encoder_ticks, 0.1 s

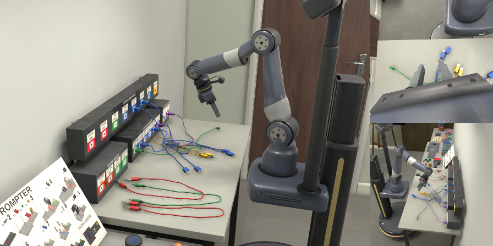R joints 15 22 90 -16 92 150, 352 -143 177, -45 -15 -88, -30 95 -1, 37. Torso joints 422. Base. Camera 92 1609 758, 21 -92 -34, -97 -24 3
2224,2294,3074,1871,3096,3752,37,422,0,0,2048

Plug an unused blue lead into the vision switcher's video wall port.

2248,2324,3141,1943,3032,3908,37,422,0,0,2048
